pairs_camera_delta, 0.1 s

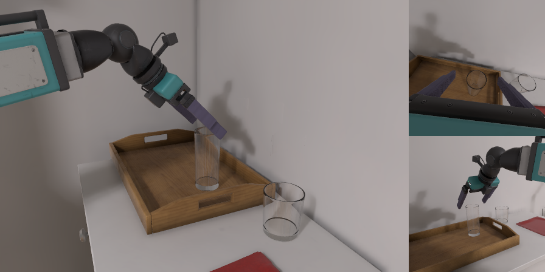R 1 -28 756, 62 56 55, 48 29 -83, 128. Camera 395, 0 -95 -33

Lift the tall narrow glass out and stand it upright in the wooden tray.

position x=-7 y=-37 z=-18 rotation rx=+0.0 ry=+0.1 rz=+0.0
